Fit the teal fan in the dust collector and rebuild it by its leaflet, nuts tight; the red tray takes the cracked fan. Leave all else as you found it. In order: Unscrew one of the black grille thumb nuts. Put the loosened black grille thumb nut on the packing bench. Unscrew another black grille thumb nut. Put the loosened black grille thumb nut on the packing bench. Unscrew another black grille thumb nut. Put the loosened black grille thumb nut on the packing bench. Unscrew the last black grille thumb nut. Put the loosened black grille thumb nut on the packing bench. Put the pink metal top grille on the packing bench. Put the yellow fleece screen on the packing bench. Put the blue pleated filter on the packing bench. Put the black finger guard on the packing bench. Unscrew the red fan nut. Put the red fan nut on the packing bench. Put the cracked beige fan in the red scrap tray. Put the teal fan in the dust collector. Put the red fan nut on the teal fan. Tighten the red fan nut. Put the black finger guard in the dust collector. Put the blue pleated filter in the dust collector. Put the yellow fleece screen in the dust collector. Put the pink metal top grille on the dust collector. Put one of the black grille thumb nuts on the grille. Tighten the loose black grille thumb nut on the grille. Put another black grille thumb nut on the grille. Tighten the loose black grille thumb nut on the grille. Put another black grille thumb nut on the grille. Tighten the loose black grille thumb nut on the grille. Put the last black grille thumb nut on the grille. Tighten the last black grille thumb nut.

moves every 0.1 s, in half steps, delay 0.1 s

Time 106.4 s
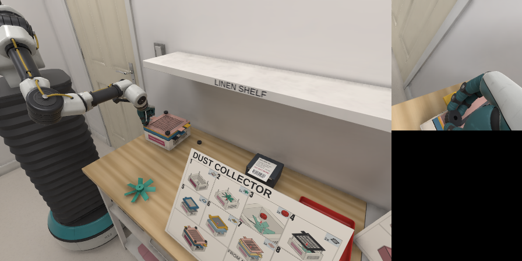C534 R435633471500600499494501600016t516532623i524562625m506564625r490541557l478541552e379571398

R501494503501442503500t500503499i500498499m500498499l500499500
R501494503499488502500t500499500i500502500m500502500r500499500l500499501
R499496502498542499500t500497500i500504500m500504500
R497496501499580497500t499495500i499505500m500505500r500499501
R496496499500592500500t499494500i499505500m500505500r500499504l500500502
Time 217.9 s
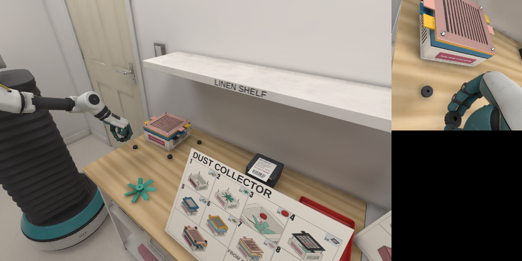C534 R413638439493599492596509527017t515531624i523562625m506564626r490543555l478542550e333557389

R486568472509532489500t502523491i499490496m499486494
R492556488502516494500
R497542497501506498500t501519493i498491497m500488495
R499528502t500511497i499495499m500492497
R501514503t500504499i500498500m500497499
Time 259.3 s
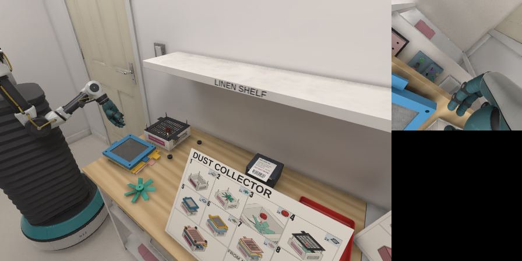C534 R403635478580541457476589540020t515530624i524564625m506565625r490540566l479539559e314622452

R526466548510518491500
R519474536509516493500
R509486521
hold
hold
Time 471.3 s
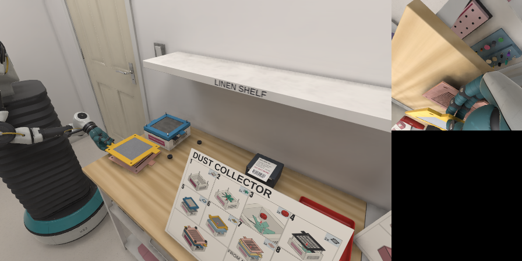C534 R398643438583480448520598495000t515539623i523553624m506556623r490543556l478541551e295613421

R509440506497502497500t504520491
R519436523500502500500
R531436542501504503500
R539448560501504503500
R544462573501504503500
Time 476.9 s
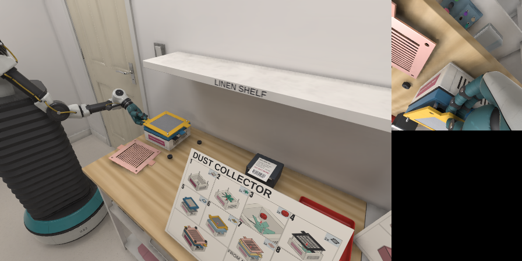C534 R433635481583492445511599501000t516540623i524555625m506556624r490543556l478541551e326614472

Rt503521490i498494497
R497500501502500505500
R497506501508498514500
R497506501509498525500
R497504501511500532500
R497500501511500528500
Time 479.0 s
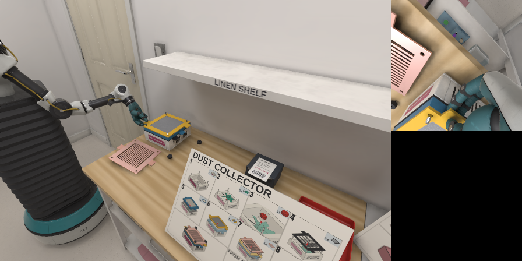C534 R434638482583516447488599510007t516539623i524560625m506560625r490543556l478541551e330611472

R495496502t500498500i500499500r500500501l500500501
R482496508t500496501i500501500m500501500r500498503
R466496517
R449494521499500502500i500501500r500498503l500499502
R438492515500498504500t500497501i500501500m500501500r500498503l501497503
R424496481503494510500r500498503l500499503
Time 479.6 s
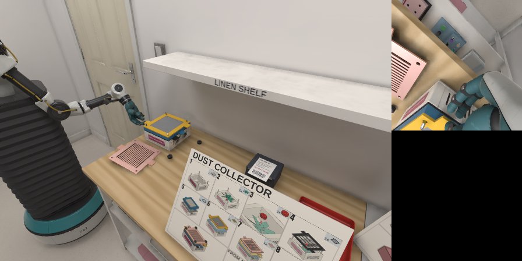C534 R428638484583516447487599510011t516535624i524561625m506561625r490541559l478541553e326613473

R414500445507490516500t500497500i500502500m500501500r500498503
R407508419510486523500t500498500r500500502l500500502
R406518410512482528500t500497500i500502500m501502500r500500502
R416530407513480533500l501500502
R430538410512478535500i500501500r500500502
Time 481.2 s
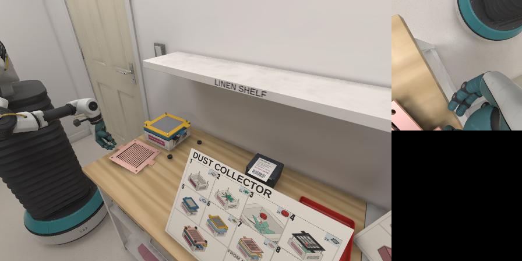C534 R394653450574565482437576516020t515529624i524564625m507564625r490540566l479540559e323590402

R501498503
hold
hold
R499498502
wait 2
R518500498
R534502496
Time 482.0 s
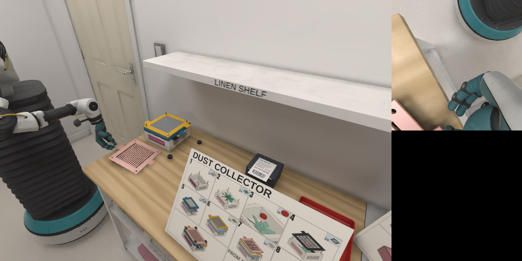C534 R394654450574565482437576516020t515529624i524564625m507564625r490540566l479540559e323590402

R539504494499502502500
R534504496
R529500496
R528500494
R517502496t500506499i500498500m500499500
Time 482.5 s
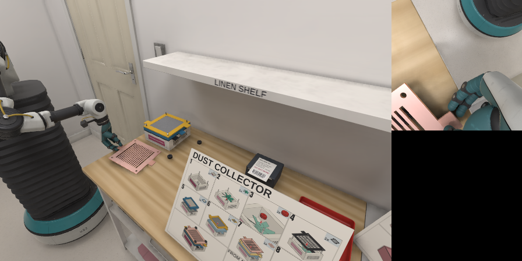C534 R403654448573566481436575516019t515529624i524564625m506563624r490540566l479540559e326593406

Rt501515496i499494498m500495498r500500497l500500498
Rt502523492i499489497m499492497l501500497
Rt502518493r500500497
Rt501514495m499494498r500500497l501501498
Rt502514494i499494498m500494497r500500497l500500498
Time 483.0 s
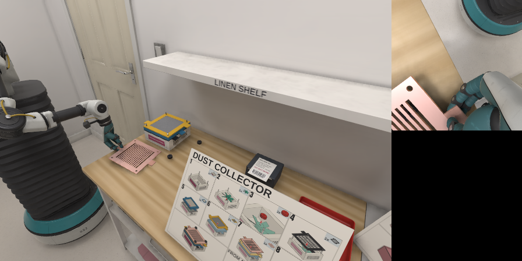C534 R405655448573566481436575516002t516541621i523558623m506558623r490540563l479540557e327593407

Rt502515494i499493498m500492497l500500498
Rt502516494i499492498r500500497l500500498
Rl500501498
Ri498491497m500491496r500501497l500501498
Rt501517493l500501498
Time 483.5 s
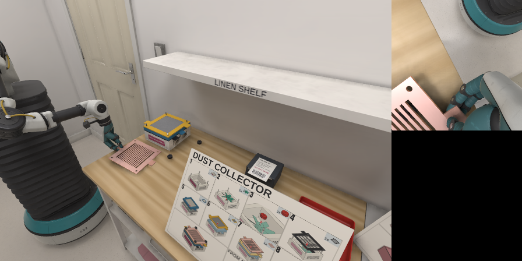C534 R405655448573566481436576516001t516541622i524558624m506557623r490540559l479540554e326593407

Rl500501498
Rr499501499
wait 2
R499490502494500483500r500502499
R499484502488498465500
R497482501485498456500
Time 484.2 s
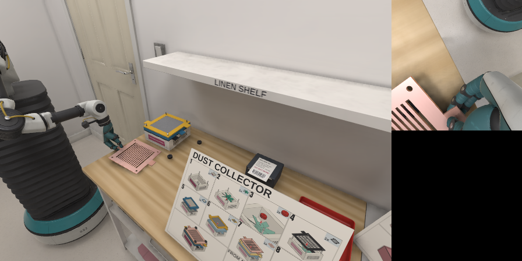C534 R405654448578559480442581514000t516542622i523557624m507557624r490542556l478542551e325594407

R497480501485498456500i499490497m499490496
R497482501485500456500
R499484502484500453500
R499486502484498453500t502519492
R499486502484496453500
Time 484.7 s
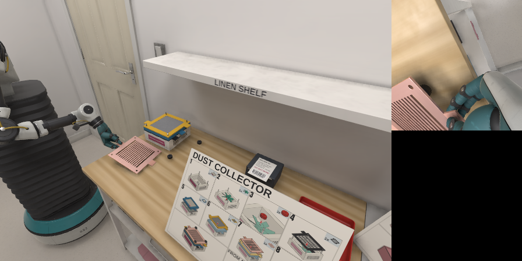C534 R406649447594522475478598502000t516541622i523556624m506554623r490543556l478542551e309606413

R502486501484496453500
R502486501483496455500
R502484501483496455500t501522490m499493497
R502482501485496456500
R501474503486496460500
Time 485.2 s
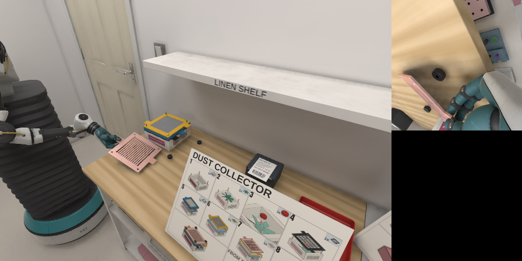C534 R406644447595481477517598488000t517539624i523555624m506554623r490543556l478542551e298612419

R501466503489496468500
R504448495
R509434493498502493500
R522424511502506501500
R534426535502508505500
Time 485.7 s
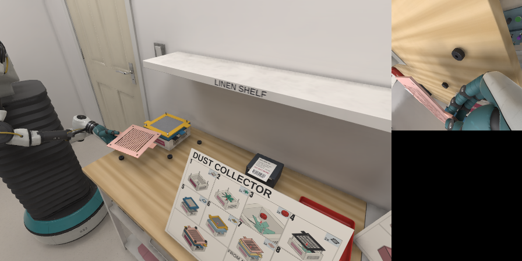C534 R407634446591463480534593483000t517539624i523555624m506554623r490543556l478542551e299610416

R544436558504508506500
R545454571502508505500t500523489m500494498
R546468580502508505500
R548476581502506505500
R550484582503504503500
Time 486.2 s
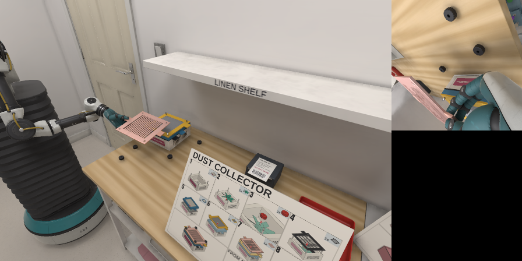C534 R419621461591470472526595484000t517540624i523555624m506554624r490543556l478542551e308616432

R549488579503504503500
R549494577503504503500
R552496576501504503500
R551500572501504503500
R547502566501504503500
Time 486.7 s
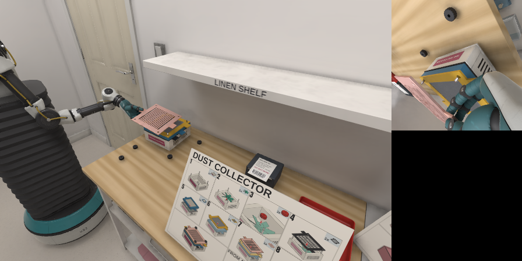C534 R433620481591474467522596486000t517540623i523556624m506555624r490543556l478542551e319617460

R540504552501502503500
R530502538501500503500
R514500518502500501500
hold
Rt499523489i499492497
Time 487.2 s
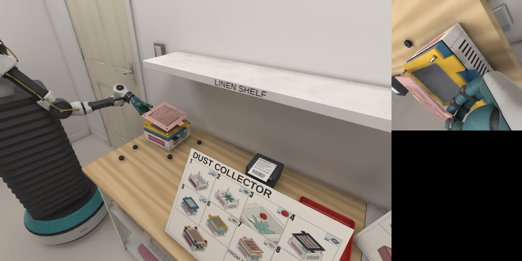C534 R441622491591477465519597487000t517540623i523556624m506555624r490543556l478542551e328612475

R498494499
hold
R498498499496500499500
R499506497493500502500
R500512494492498503500
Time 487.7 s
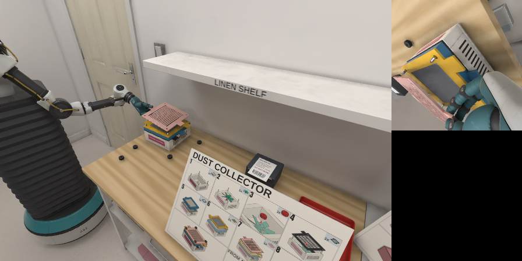C534 R441622491591477465519597486000t516540623i523555624m506555624r490543556l478542551e328612475

R502512494491498505500
R500508496492498503500
R498500499
R498496499
hold
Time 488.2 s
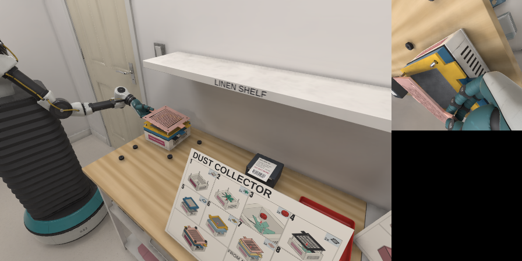C534 R442625490592479468515597481000t517540623i523556624m506555624r490543556l478542551e329612474

hold
hold
hold
R496494500
R494492500
hold
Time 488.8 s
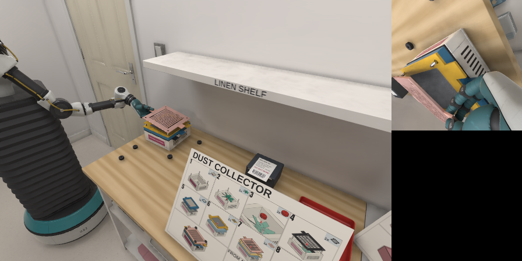C534 R442625490592479468516597481000t516540623i523555624m506555624r490543556l478542551e329612474

Rt498524489i498493498
hold
hold
R497498501501502498500
R497502503503502497500
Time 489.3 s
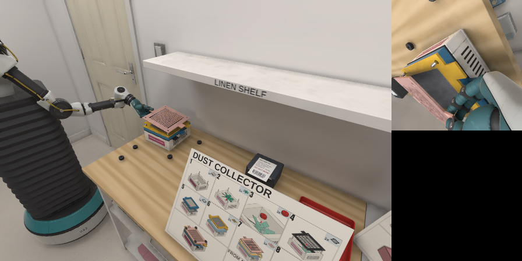C534 R442625490592479468515597481000t516540623i523556625m506555624r490543556l478542551e328612474

R497506503
R497512501502500501500
R496516499504500506500
R496516500508500514500
R496512500513500522500
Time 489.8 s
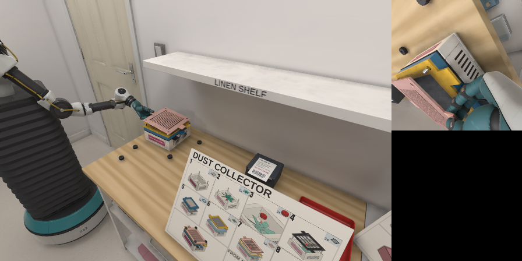C534 R442629491593483466512598485000t516541623i523556625m506555624r490543556l478542551e329612475

R495508502514498529500t499521489i499491496
R495502502511498521500
hold
R497498501
R498496499500502500500
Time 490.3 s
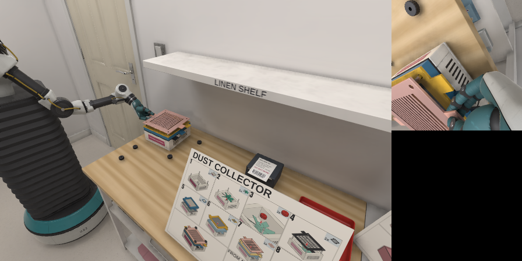C534 R441632491594501466497600494000t515543622i523557624m506556624r490543556l478542551e330611475

hold
R498496499500500500500
hold
R496492499497500492500
R498488499489500479500
R498484499485500468500
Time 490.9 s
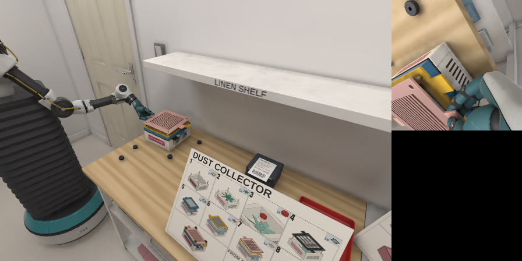C534 R441632491594501466497600494000t515543622i523557624m506556624r490543556l478542551e330611475

R500478500483500466500
R500474500488500476500
R498472499
R498476499500500500500
R498486499500502504500
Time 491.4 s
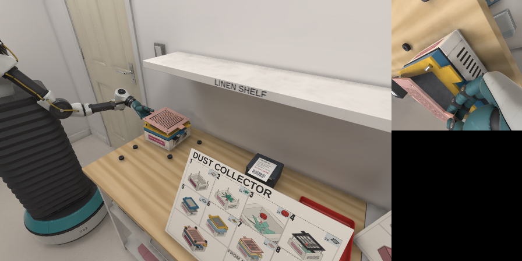C534 R442627491591477467518597483000t515541623i523556624m506556624r490543556l478542551e328612475

R498498499500504504500
R498506499
R497512501501502503500t501522490i499492498m499491496
R495516502505500509500
R493514502512500518500
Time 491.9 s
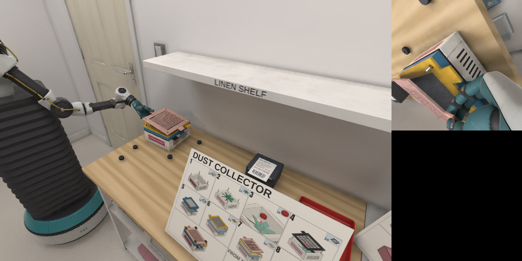C534 R442628490592481464514598484000t515541623i523556624m506556624r490543556l478542551e329611476

R494512500517500528500
R497504501515500527500
R497500501
Ri499490496
R497496501500500500500
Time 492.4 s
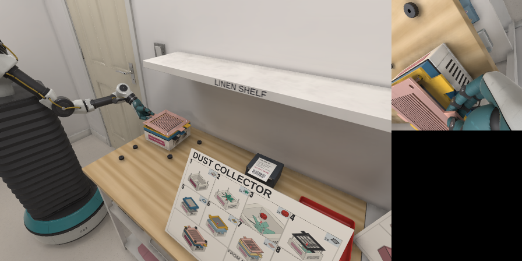C534 R441632491593502464496600495000t515542622i523557625m506556624r490543556l478542551e331610476

hold
R497496501502500501500
R497496501505500509500
R498494499509500516500
R498492499513502522500
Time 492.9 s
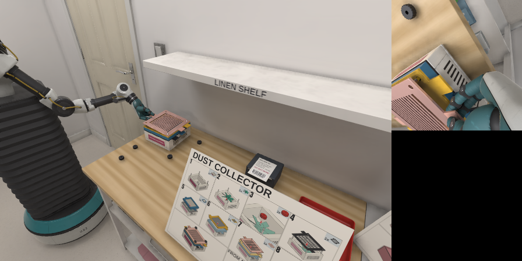C534 R441633491593507464491600497000t515542622i524557625m506556624r490543556l478542551e332610476

R496496499515502527500
R498496499516502530500
R498498499516500530500
R498498499516502530500t501519491m499490495
R498498499517502528500
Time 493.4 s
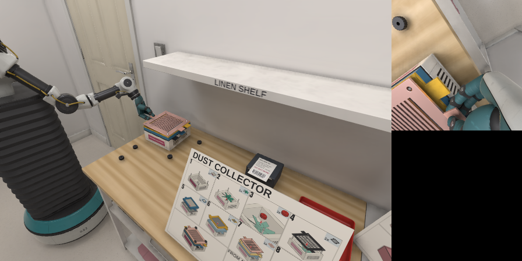C534 R441634491588534466468594511000t515543622i524557625m506556625r490543556l478542551e338606476

R497496501512502520500
Rt502517492i497489496m500488494
hold
hold
Rt501513495i499491497m500491495
Rt500505498i500497499m500497498
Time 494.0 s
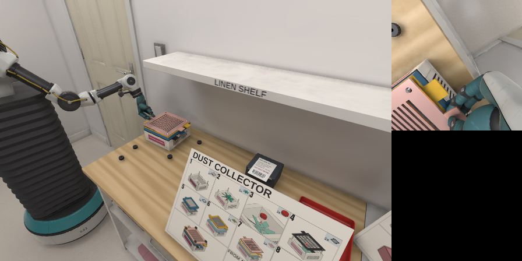C534 R441635491583546468457589517000t515543622i523557625m506557625r490543556l478542551e343602475

Rt500499500i500501500m499501500
Rt500498500i500502500m499502500
R498494499
hold
Rt500497500i500502499m500502499
R496494500
Rt500498500i500502499
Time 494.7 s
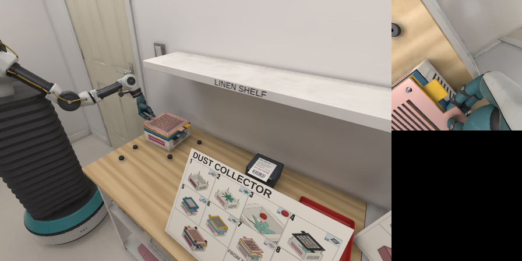C534 R441635491583546468457589517004t515541622i524560626m505560626r490543556l478542551e343602475

Rm500501500
R496496500i499500500
R483500506m500499500
R465504512
R449498516503502499500
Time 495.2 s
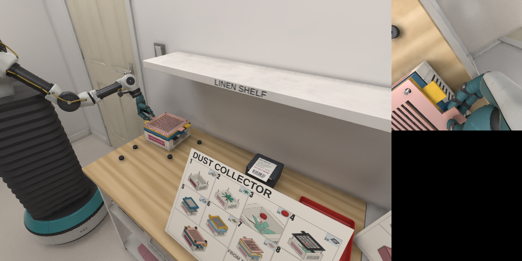C534 R439635491583546468457589517009t515539622i523563625m505563626r490543556l478542551e342602475

R441488513505510498500t500496500i500501500m500500499r500499502l500499501
R440488494520532493500t500494502i501500501r500497503l500500503
R444496472537554489500t500492502i501502500m501503500r500498506l500499503
R455502450546568486500t500493502r500499504l501498506
R464506443549570485500t500494501i500502500m501503501r500500503
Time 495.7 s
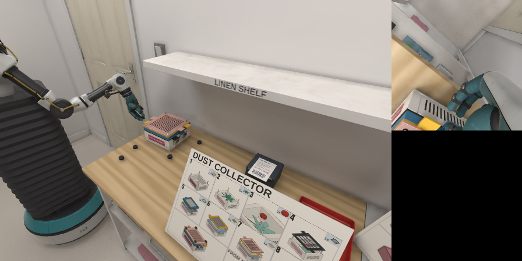C534 R425634489575548455470585543016t515533624i524564625m506564625r490540560l478541554e334610470

R471510443549570485500i500502500m500502500r500500502l500500503
R474514447551568485500t500496500i500503500m500503500r500500502l500500502
R477514450553566486500r500500502
R480514453554566489500t501497500i500503500m500503500r500500502
R483514455555566491500r500500502
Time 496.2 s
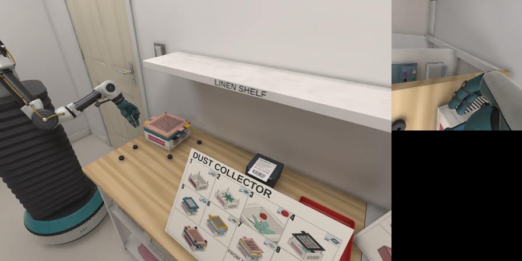C534 R418639475549565442519557580026t514526624i524568625m506567625r490540564l478539559e329611444

R486514460555564496500t500497500i500503500m500503500r500500502
R489514463556564500500
R490514464559566504500t500497500i500503500m500503500
R497514463557566507500l500500501
R505512459555566508500t500497500i500502500m500503500
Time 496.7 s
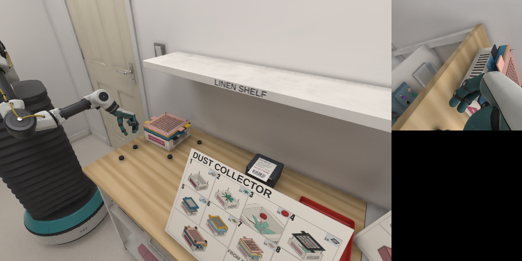C534 R414644465520590461566517573033t515523624i524571625m506571625r490540566l478539559e329599416

R518508453552568510500
R527504448550566509500t500497500i500502500
R529498453540556507500
R526494461528542505500t500499500
R517494479514522501500
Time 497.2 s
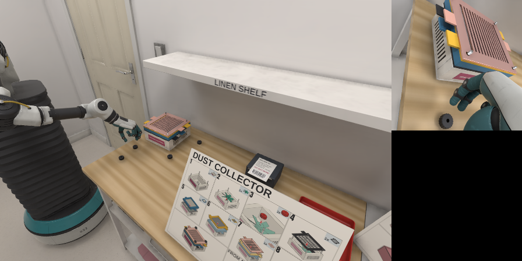C534 R419647454501600496595501532039t515520624i524574625m506574625r490540566l478539560e334578400

R506496491504508500500
hold
hold
R499496502500500500500
hold
R501508503
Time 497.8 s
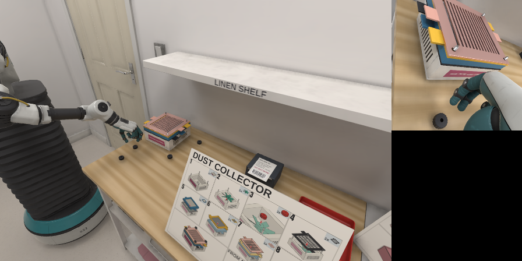C534 R420646452500600500597500526039t515520624i524574625m506574625r490540566l478539560e335574398

R503530503
R502546505t500504500i500499500m500498500
R500548504t501510499i499495500m500495499r500500498l501500498
R499534504t500505500i500498500m500497500r500500499l501500499
Rt500498500m500501500r500500501
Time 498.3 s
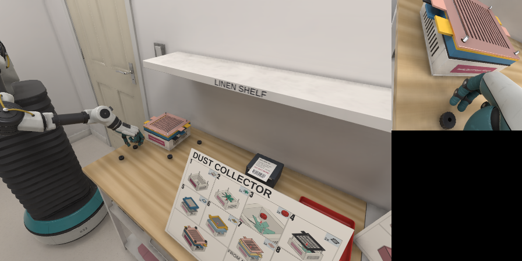C534 R421655453500600500597500526034t515523624i524573625m506572625r490540566l478539560e330587405

R499500502r500500501l500500501
Ri500501500m500502500
Rt500503500i500499500m500498500
Rt501511498i499495499m500494499r500500498l500500499
Rt500505500i500498500m500498500r500500499l500499500
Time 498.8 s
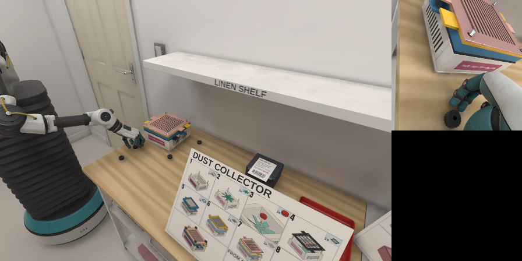C534 R421657453500600500597500526035t515522624i524572625m506572625r490540566l479539560e329590406

Rt501511498i500494499m500495499r500500498l500500498
Rt500498500i500501500m500499500r500500501l500500501
Rt500506499i500497500m500495499r500500499l500501499
Rt499498501i500501501m500499500r500500502l500500501
Rt500507499i500496500m500496499r500500499l501500499
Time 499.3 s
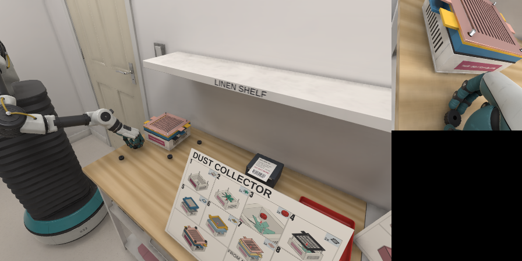C534 R421657453500600500597500526023t516530623i523568625m506567625r490540565l478539559e329590406

Rt501513496i499494498m499494498r500500497l501500497
Rt501515495i499493498m499493497r500500497
Rt501515495i499493498m500491497r500500497
Rt500511497i500494499m500492498r500500497l500500498
Rt500509498m500493498l500501498
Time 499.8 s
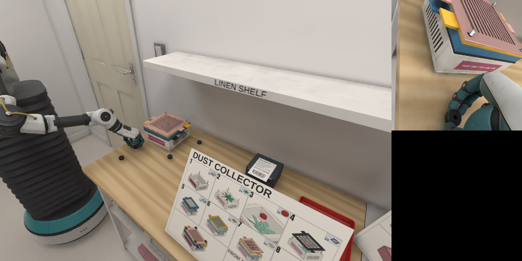C534 R421657453500600500597500526017t516533623i523565625m506566624r490540562l479539556e329590406

Ri499495499r500500497l500501498
Rt501511497i499496499r500501497l500501498
hold
Rt501512496i499495499m500493498l500501498
Rr499501498
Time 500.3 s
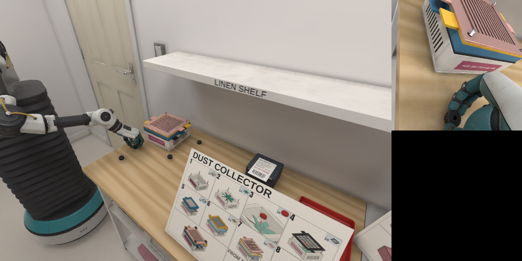C534 R421657453500600500597500526017t516532624i523564625m506565625r490541558l479541553e329590406

hold
hold
Rm500492497r500502499l500500499
R499498502
R499500502
hold
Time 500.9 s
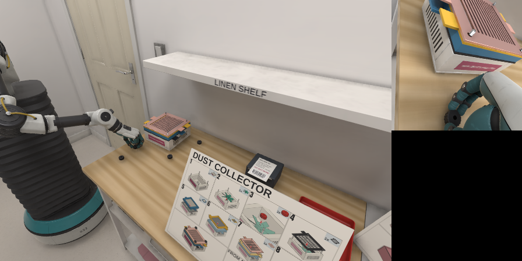C534 R421657453500600500597500526017t516533623i523565625m506565625r490543556l478542551e330590406

hold
R499474502t501515495i500493498m500491497
R496448505
R486438525500488500500t501517495
R470442549500472500500t500513496i499495498m500492497
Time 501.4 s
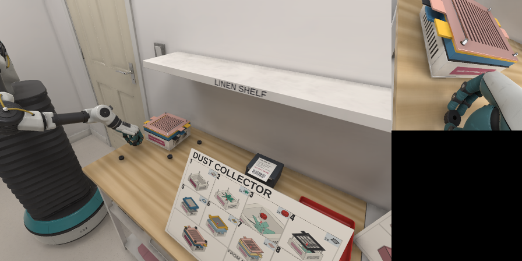C534 R421651454500600500596500527017t516533623i524564625m506565625r490543556l478542551e331585404

R467438573500450500500t500512496
R475432585500434500500t500513496
R499434573499430502500t501516495i499494499m500491497
R520438553501434503500t502518494i499493498m499490496
R536446535502438501500t502519493i499492498m499489496
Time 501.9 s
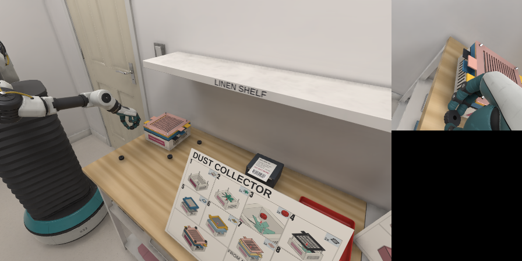C534 R417636471500600499573500569017t515533624i524564625m507565625r490543556l478542551e339571401

R544452524502442501500
R549464513500446500500
R552472505500446500500
R550484498500450500500
R545492494500454500500
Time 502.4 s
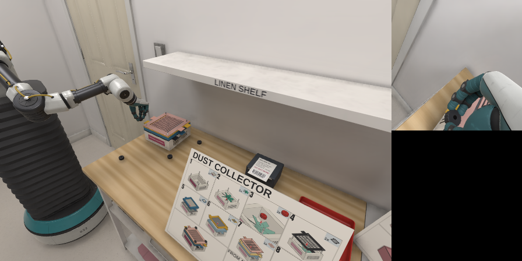C534 R428627474500600500536500593016t516533623i524564625m506565625r490543556l478542551e349580417

R538500491501460498500
R530504490501466498500
R516504491498476499500
hold
Rt501514495i498493498m500490496
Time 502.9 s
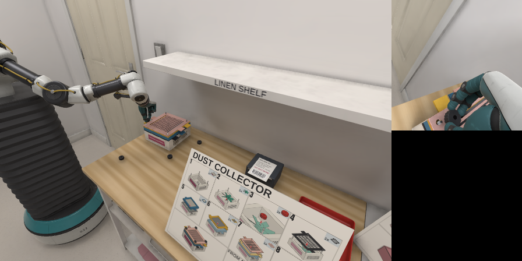C534 R438628473499600501502499600016t516534623i524564625m506565625r490543556l478542551e361579440

Rt501511497i498495499m500492497
hold
hold
hold
R496494500
hold
